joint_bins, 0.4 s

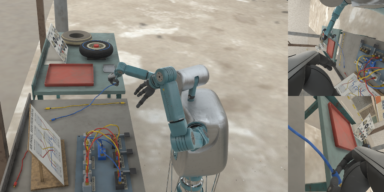R joints 68 65 -42 64 37 -77 29, 531 -673 958, -20 -21 -96, 74 -67 0, 2, tips 18 35 106, 18 59 108, 7 45 62. L joints 149 54 -70 83 125 -102 -49, 388 278 1392, 58 5 -81, 0 100 6, 96, tips 15 12 123, 21 -106 124, 4 -106 125. Torso joints 264. Base. Camera 448 1591 2153, -6 -87 -49, -100 3 7

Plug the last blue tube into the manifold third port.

128 128 128 127 128 128 128 0 128 128 128 128 128 128 128 128 128 128 128 128 128 128 128 128 255 128 128 128 128 128 128 128 128 128 128 129 183 100
